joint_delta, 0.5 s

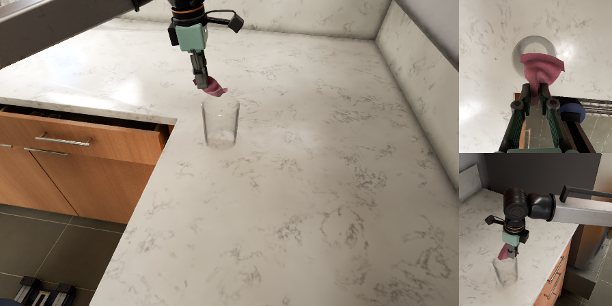R joints -37 104 253 258 -4 -98 -150, 827 576 1180, 13 2 -99, 12 -99 -1, 14. Torso joints 674. Camera 967 39 1504, -9 69 -72, 99 15 2

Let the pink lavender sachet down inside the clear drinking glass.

R508486516516525460492495
